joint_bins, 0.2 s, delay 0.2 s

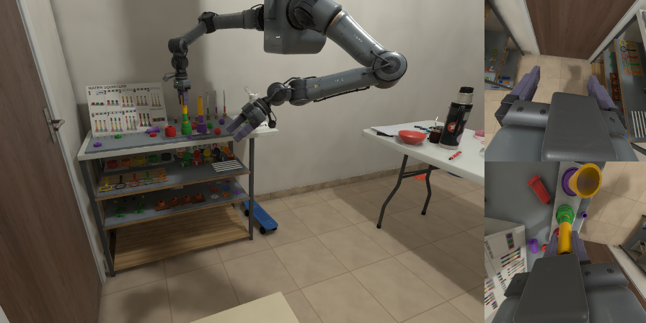R joints 91 46 -115 96 -66 -1 -69, 484 -292 1022, 0 0 -100, -48 88 0, 27. L joints -47 43 -2 135 10 -38 36, 357 320 1024, 78 0 -62, 0 -100 0, 94. Torso joints 590. Base. Camera 584 1218 1326, -25 -88 -41, -96 28 0

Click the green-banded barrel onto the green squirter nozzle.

125 127 127 125 131 127 127 0 128 128 128 128 128 128 128 255 128 128 128 128
